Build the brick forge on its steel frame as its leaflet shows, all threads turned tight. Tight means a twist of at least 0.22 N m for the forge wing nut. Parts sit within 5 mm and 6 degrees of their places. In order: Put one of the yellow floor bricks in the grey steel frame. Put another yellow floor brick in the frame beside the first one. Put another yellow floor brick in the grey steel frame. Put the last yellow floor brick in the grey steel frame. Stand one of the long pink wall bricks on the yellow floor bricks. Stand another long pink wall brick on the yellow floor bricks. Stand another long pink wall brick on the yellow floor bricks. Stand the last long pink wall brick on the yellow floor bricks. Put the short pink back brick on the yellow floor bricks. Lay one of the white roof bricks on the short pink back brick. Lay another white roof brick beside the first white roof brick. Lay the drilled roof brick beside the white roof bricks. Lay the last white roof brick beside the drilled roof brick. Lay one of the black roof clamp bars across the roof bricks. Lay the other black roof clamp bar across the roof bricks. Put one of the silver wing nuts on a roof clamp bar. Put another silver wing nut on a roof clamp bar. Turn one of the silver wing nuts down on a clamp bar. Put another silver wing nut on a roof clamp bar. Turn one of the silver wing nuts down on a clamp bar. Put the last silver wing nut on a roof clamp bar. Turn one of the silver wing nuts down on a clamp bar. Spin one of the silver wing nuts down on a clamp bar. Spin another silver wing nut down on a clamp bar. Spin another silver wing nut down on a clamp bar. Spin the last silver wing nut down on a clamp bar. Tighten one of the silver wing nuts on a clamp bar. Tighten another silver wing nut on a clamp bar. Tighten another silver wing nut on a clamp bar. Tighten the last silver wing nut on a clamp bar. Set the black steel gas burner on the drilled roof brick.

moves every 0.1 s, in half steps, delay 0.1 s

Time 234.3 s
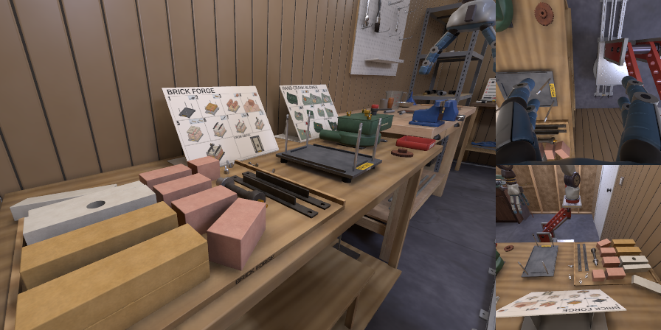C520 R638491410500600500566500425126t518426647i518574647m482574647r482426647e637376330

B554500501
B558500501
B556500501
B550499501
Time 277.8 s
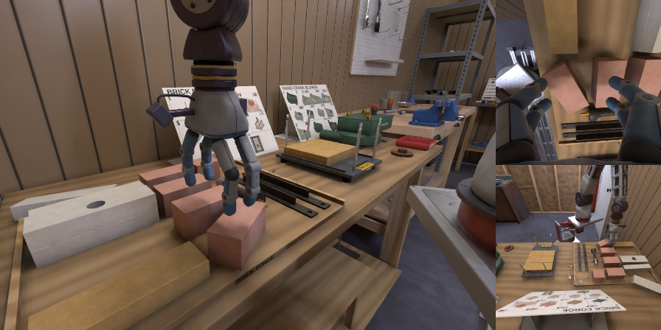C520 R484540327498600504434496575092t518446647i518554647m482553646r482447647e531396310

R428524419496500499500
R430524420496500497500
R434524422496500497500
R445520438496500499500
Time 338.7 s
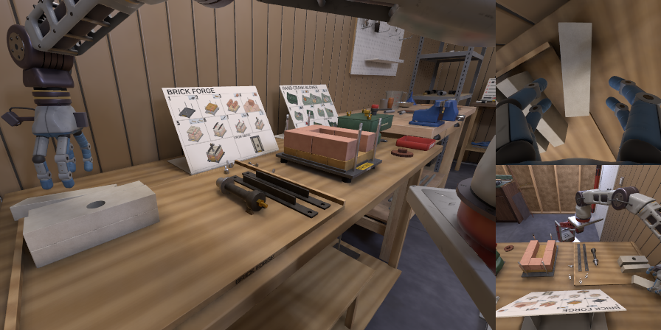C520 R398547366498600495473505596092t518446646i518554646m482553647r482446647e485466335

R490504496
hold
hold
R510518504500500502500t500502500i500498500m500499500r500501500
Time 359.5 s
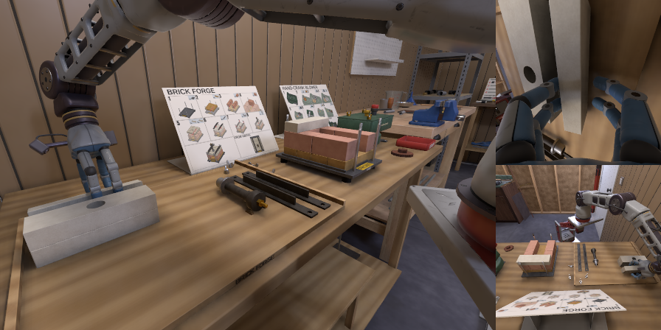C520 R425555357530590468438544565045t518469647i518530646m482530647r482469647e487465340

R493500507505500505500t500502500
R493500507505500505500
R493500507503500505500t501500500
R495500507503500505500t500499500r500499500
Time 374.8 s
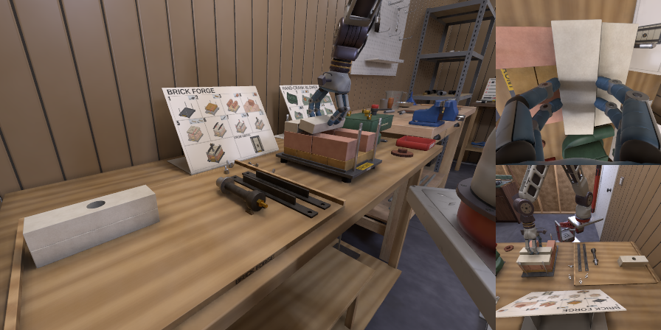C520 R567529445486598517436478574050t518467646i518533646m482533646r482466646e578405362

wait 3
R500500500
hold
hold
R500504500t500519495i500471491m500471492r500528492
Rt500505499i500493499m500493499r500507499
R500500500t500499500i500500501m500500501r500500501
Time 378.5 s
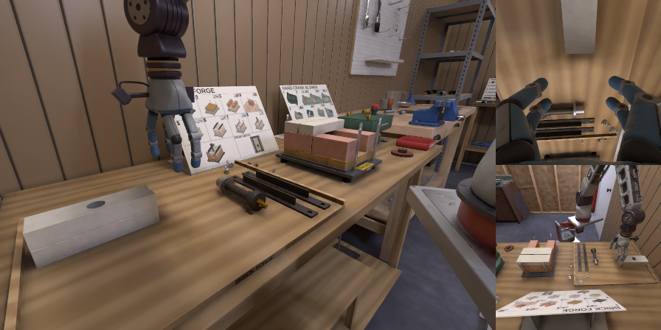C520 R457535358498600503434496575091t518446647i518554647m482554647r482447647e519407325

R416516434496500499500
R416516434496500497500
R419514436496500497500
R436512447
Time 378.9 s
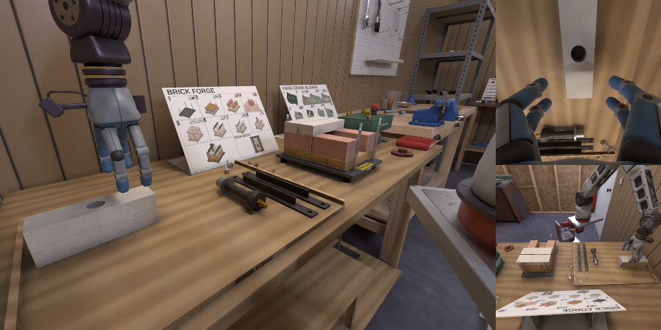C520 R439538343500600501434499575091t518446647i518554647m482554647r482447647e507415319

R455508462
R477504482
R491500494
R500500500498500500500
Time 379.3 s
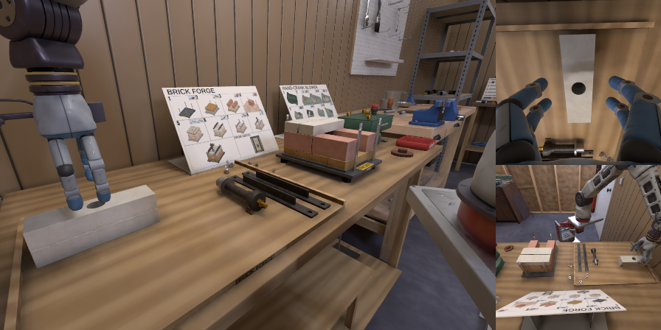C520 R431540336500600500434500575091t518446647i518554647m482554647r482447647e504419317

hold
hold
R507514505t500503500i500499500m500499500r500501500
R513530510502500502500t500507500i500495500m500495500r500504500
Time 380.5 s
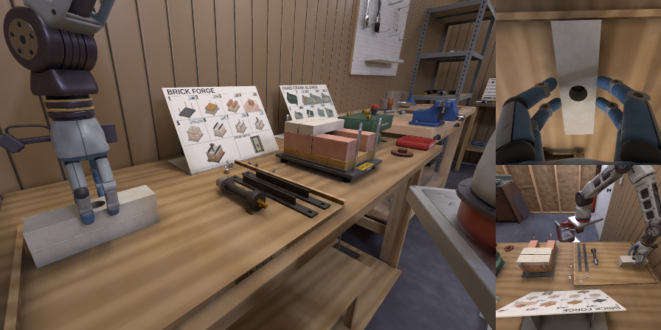C520 R433549338499600500434499575055t518463647i518534647m482534647r482464647e501422319

Rt500501499i500497499m500497499r500503499
Rt500511498i500479496m500480496r500519496
Rt500522494i500465489m500465489r500534490
Rt500530490i500457482m500457482r500543483
R502496500
R511478508i500459483
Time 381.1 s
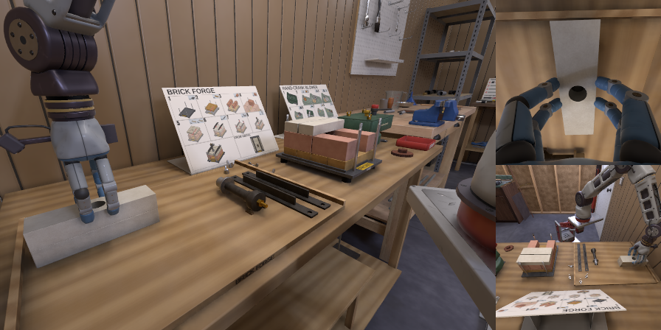C520 R433549338499600500434499575050t518466646i518532646m482532646r482466647e502422319

R527460519
R553456535502500502500
R575464551
R586468558502500500500
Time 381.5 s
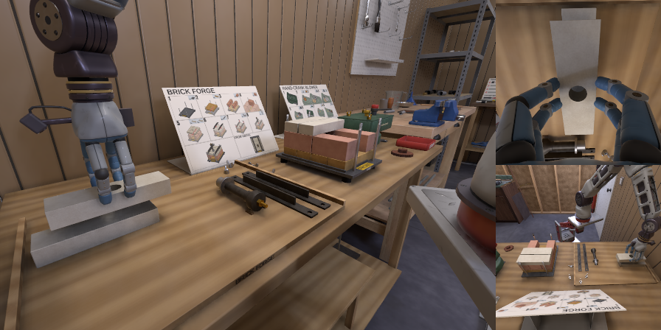C520 R444541345498600501434498575050t518466646i518532646m482532646r482466646e511413321

R588474559502500500500
R588476557502500502500
R586476558504500503500
R586474558
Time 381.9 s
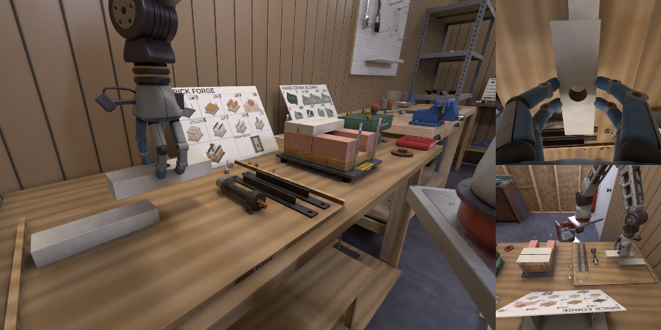C520 R463535358496600503434495575050t518466646i518532646m482532646r482466646e524404326

R588476559502500500500
R588476559502500500500
R588476559502500500500
R586476558504500501500
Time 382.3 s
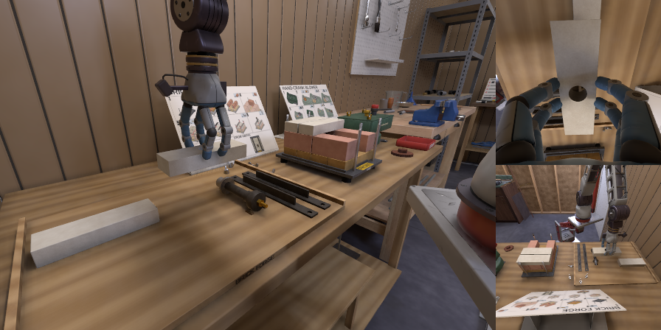C520 R482530372495600504434494575050t518466646i518532646m482532646r482466646e537398330

R586476558
R586474558502500500500
R586474558502500500500
R586476556504502501500
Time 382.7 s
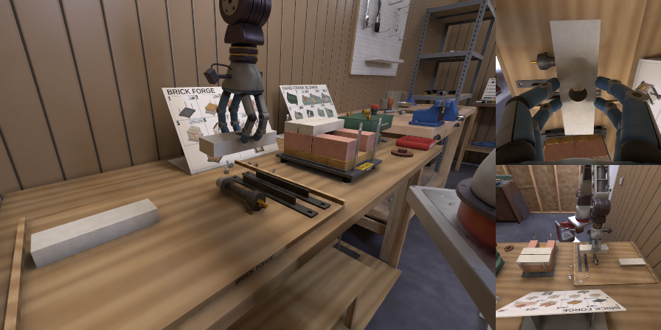C520 R501525385494600506434492575050t518466646i518532646m482532646r482466646e549394332

R586476558
R586476558502500500500
R586476558502500502500
R588476559504500503500
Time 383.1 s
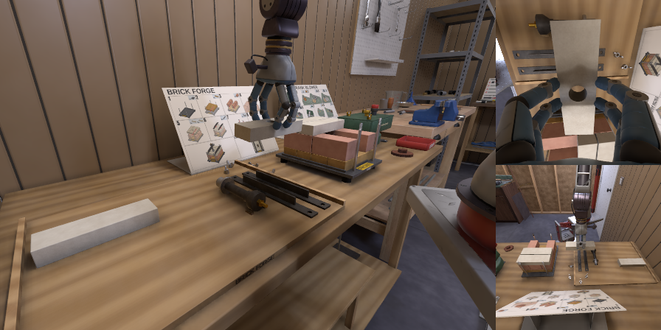C520 R520520397492599507435489575050t518466646i518532646m482532646r482466646e560391334

R587478561
R587484561502500500500
R587492561504500501500
R588496559
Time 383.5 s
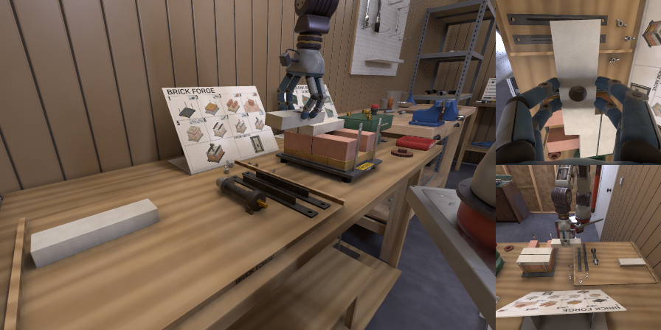C520 R540517411491599509435487575050t518466646i518532646m482532646r482466646e568391337

R588498559502500500500
R588500559502500500500
R587500561504500501500
R587500561504502501500
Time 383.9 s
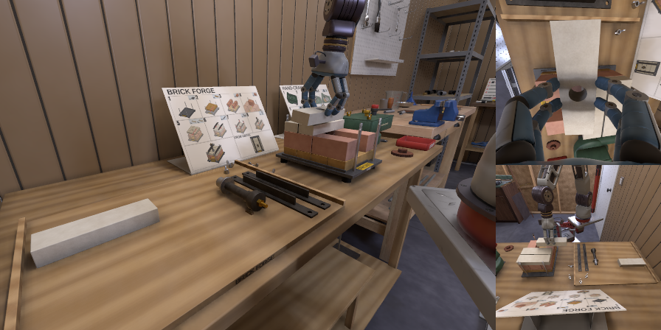C520 R559517424490599511435485574050t518466646i518532646m482532646r482466646e575394344

R586500556504502503500
R568500545
R547500532
R524500516
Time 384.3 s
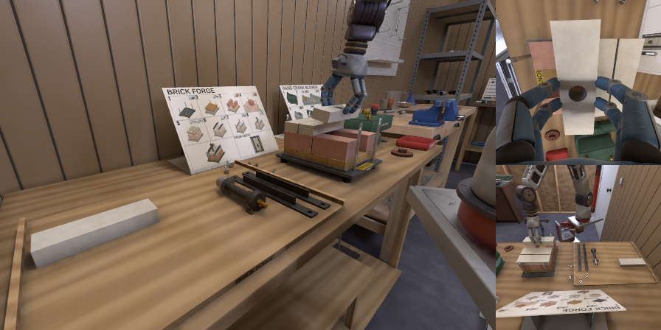C520 R574517434488599512435483574050t518466646i518532646m482532646r482466646e581397351

R509498506
hold
hold
R503512494506500503500
R508528491509500508500
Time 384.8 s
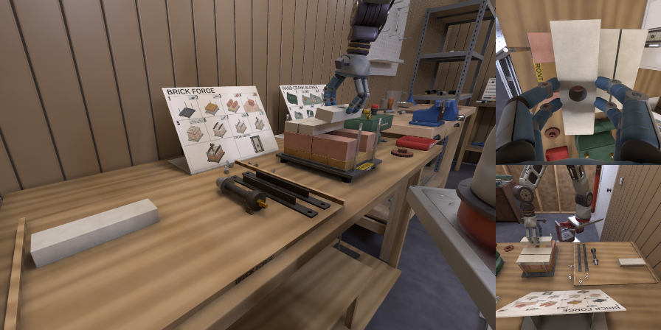C520 R576518435488598513435482574050t518466646i518532646m482532646r482466646e582397351

R507532493507500507500
R503530496
R498524500502500500500
R497520504
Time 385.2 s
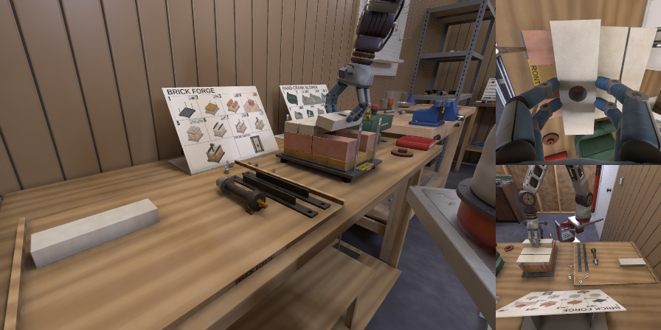C520 R577525433485597517436477574050t518466646i518532646m482532646r482466646e583399353

R497518504
R497514504
R495508503
R495504505
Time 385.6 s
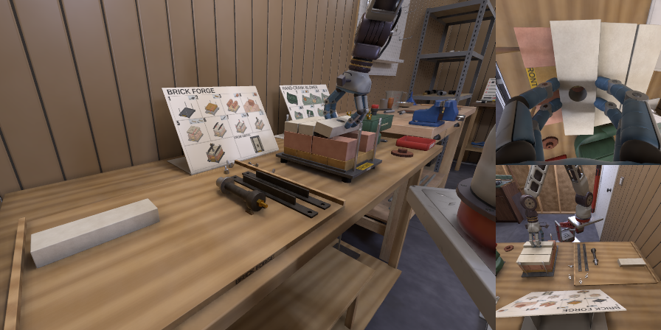C520 R576528434485597518436477573050t518466646i518532646m482532646r482466646e583400355

hold
hold
R500502498
R502502498
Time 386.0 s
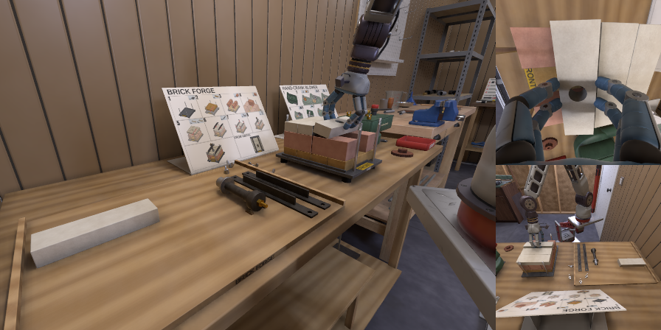C520 R576529435485597518436477573050t518466646i518532646m482532646r482466646e583400356

R502502498
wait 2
R500504498t500515497i500477494m500477494r500523495
Rt500501500i500499500m500499500r500501500
R500502498t500499500i500501500m500501500r500499500
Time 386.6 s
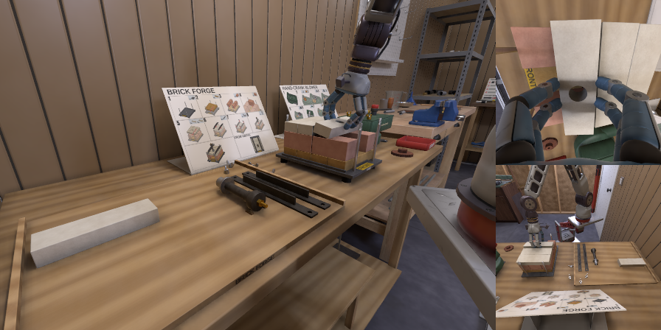C520 R576529434485597518436477573052t518466646i518534647m482534647r482466647e583400356

R500494498
R494470497t500499500i500499500m500499500r500499500
R483448491t500499500
R456454473498500500500t500495500i500505500m500505500r500496500
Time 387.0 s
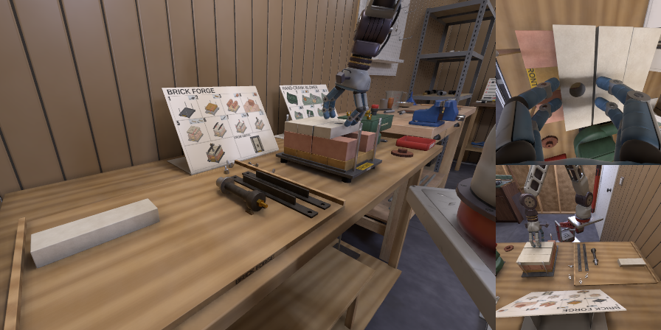C520 R574523433485597518436476573054t518464646i518534647m482534647r482464647e582397351

R427474452496500497500t500492500i500509500m500509500r500492500
R412488441t500490500i500511500m500511500r500489500
R409496439496500497500t500489500i500512500m500512500r500489500
R409504437t500489500i500512500m500512500r500489500
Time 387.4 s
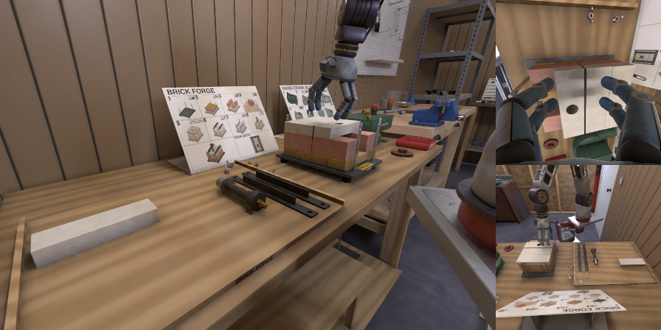C520 R556519422487598516436479574076t518453646i518546647m482545647r482454647e575393342

R409510437496498497500r500492500
R411514439496498497500
R411518439496500497500
R411520439496500499500
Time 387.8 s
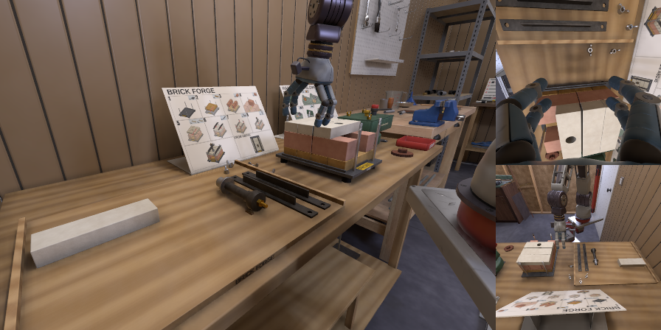C520 R536522408489598514435483574092t518446646i518554647m482554647r482447647e566391337

R411522439496500499500
R411522439496500497500
R411522439496500497500
R410522441496500499500
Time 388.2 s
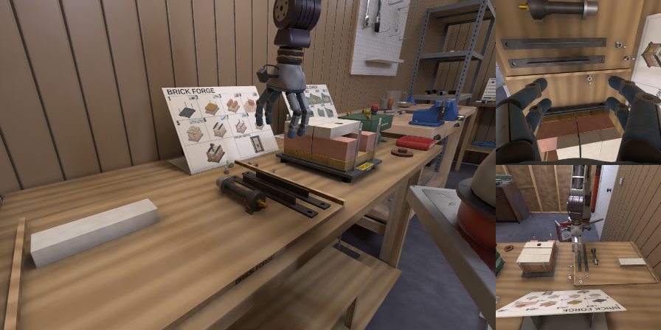C520 R516527394491599511435486575092t518446646i518554647m482554647r482446647e556393335

R410520441496500499500
R411522439496498497500
R411522439496498497500
R411522439496500499500
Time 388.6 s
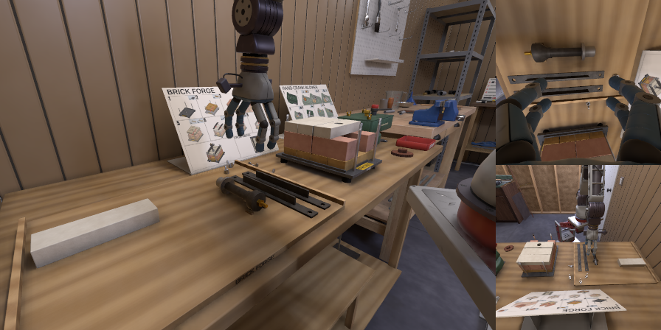C520 R497532381494599509434489575092t518446646i518554647m482554647r482446647e544396333

R410520441496500499500
R410522441496500499500
R411522439496500497500
R411522439496500497500
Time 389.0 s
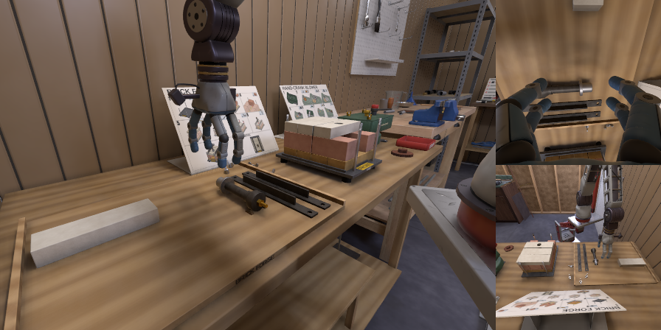C520 R477536367496600506434492575092t518446646i518554647m482554647r482446647e531401330

R411522439496500499500
R411522439494500499500
R409522439
R408522441496500499500
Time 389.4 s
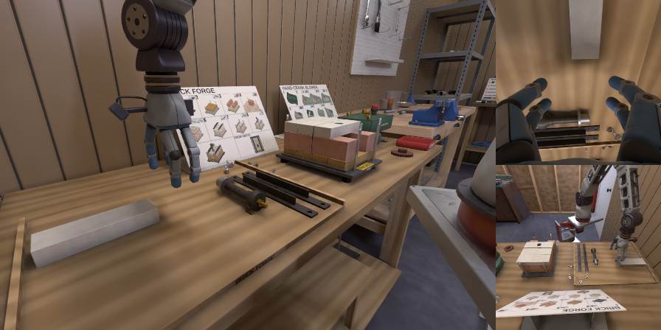C520 R457541354497600504434495575092t518446646i518554647m482554647r482446647e518408325

R410520441496500497500
R410522441496500497500
R414522442496500499500
R431518452496500499500
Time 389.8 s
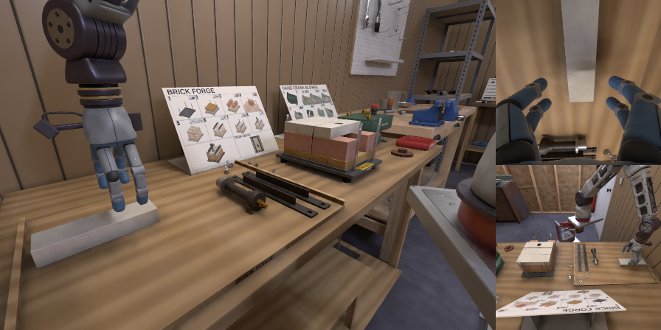C520 R437546341499600501434499576092t518446646i518554647m482554647r482446647e505418320

R451510466
R474506484
R493502495
hold
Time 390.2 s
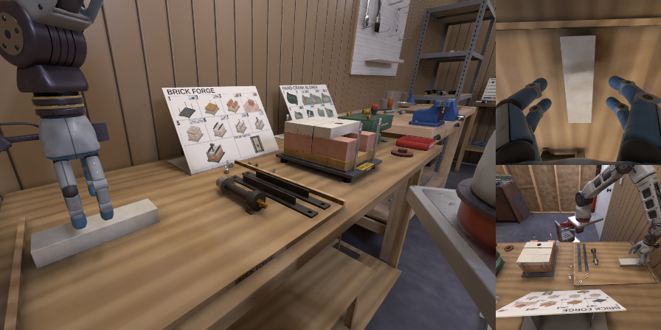C520 R431548336500600500434500575092t518446646i518554647m482554647r482446647e501422318

hold
hold
R505516507t500505500i500499500m500499500r500501500
R510532512500498500500t500509500i500495500m500496500r500505500
R511540510t500511500i500492500m500492500r500508500
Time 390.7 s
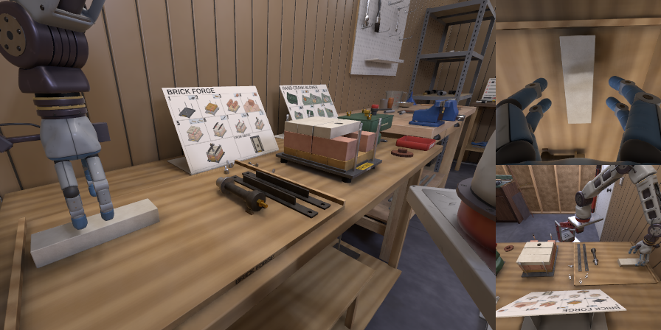C520 R432550337500600500434500575089t518449646i518553647m482553647r482447647e500424319

R505534505t500509500i500489500m500490500r500511500
R502526502i500489500m500489500r500511500
R502514502t500503500i500488500m500488500r500512500
Rt500503500i500489500m500488500r500511500
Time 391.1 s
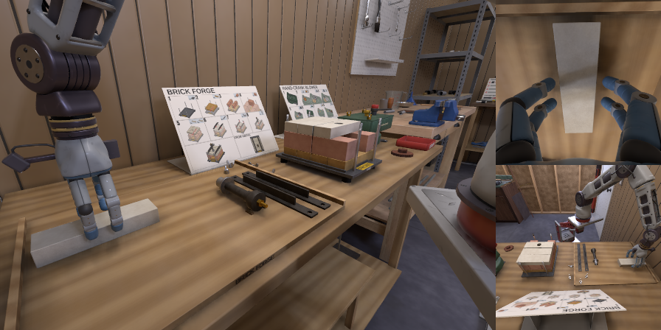C520 R433557338500600500434500575066t518459646i518541647m482542647r482459647e498427320

Rt500506500i500489500m500489500r500511500
Rt500509500i500495500m500495500r500500499
Rt500503500i500499499m500499499r500501499
Rt500506499i500487497m500487497r500514497
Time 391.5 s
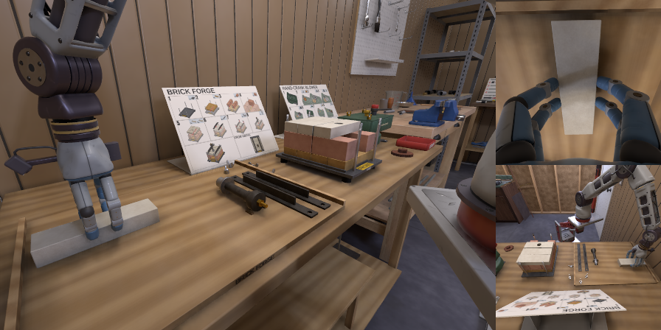C520 R433557338499600500434500575054t518465647i518534647m482534647r482464647e498427320

Rt500517496i500471491m500471491r500531492
Rt500528491i500458483m500458483r500543484
Rt500528491r500543483
R500496500m500459483
R504474501
R513450506
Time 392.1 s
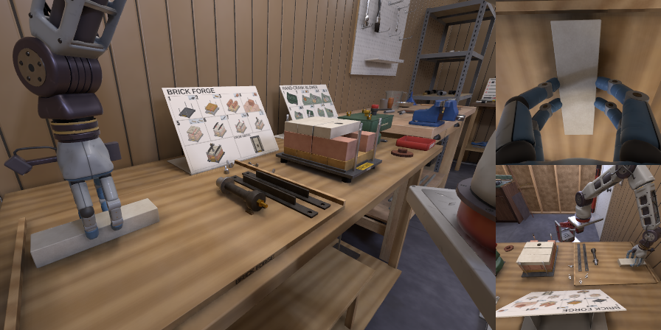C520 R433555338500600500434500575050t518466646i518532646m482532646r482466646e499425320

R539438523
R563442537502500502500
R580454545
R587468549502500500500
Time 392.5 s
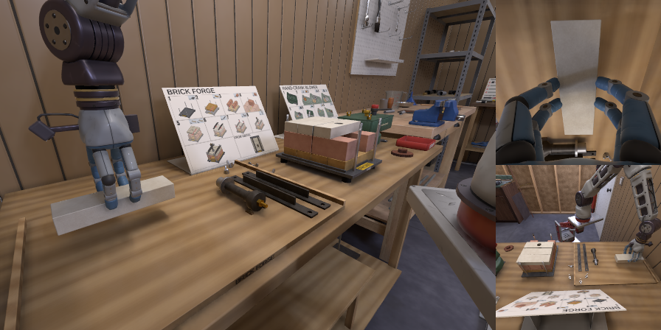C520 R445543345498600501434498575050t518466646i518532646m482532646r482466646e510413322

R589474551502500500500
R589472549504500501500
R589472549
R589472549502500500500
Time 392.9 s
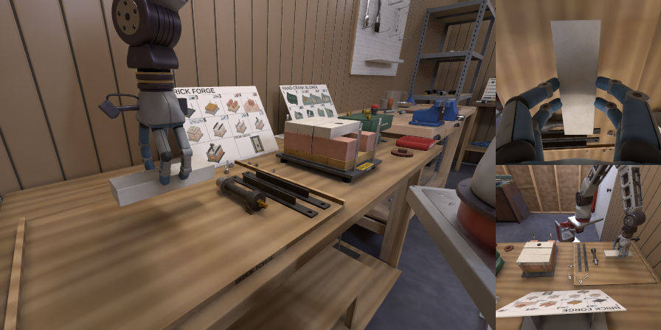C520 R465538356497600503434496575050t518466646i518532646m482532646r482466646e524404326

R589474551502500502500
R589472551
R589472549502500500500
R587472549504500501500
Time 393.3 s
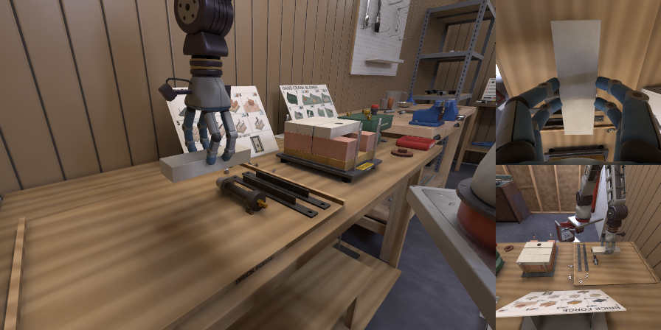C520 R485532367495600504434494575050t518466646i518532646m482532646r482466646e538397328

R587474551504500501500
R587474551
R587472549502502500500
R589472549
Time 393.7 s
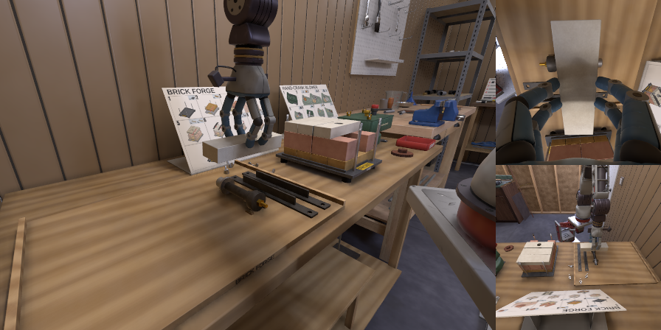C520 R504526379494600506434492575050t518466646i518532646m482532646r482466646e551392329

R589472551504500501500
R587474551504500501500
R587472549
R587474551502500502500
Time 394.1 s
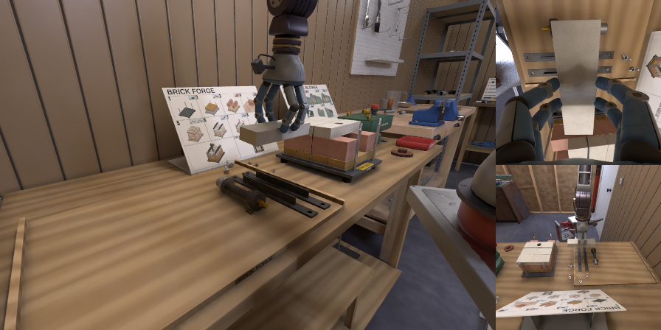C520 R524520390493599508434490575050t518466646i518532646m482532646r482466646e562389328

R589474551504500503500
R589476551
R589478551502500500500
R589482553502500500500
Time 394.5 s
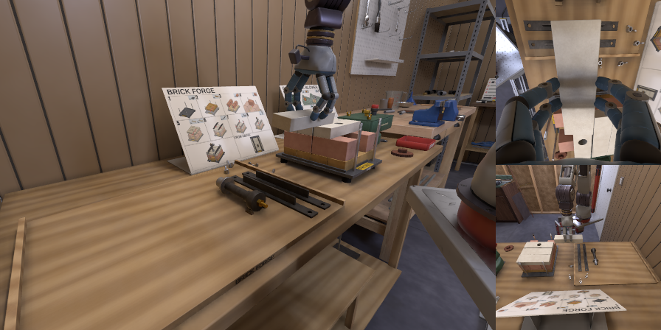C520 R543515401491599509435487574050t518466646i518532646m482532646r482466646e571388329

R589484551504500501500
R589486551
R591486551502500500500
R591486551502500500500
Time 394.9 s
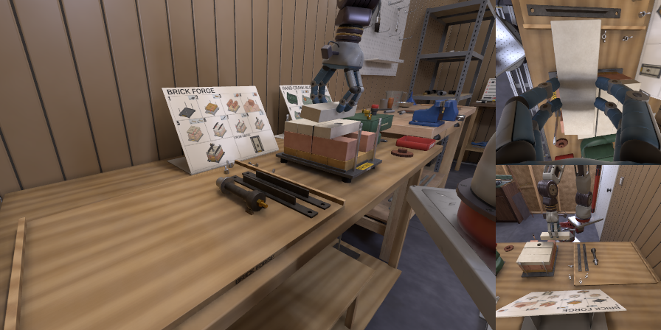C520 R563512412489599511434485574050t518466646i518532646m482532646r482466646e578389333

R589488551504502501500
R585492548
R569494539502500500500
R548496528
